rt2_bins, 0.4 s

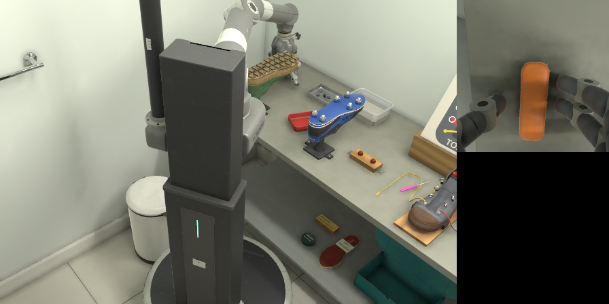R 830 33 31, 10 0 -100, -49 -87 -5, 59, tips 0 -45 176, 30 37 178, 0 37 178, -30 124 157. Base. Camera -1080 -454 1176, 72 28 -64, 37 -93 1

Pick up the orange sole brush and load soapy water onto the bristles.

0 128 128 128 127 127 128 177 128 133 128 128 125 128 128 125 128 128 129 128 128 128 128
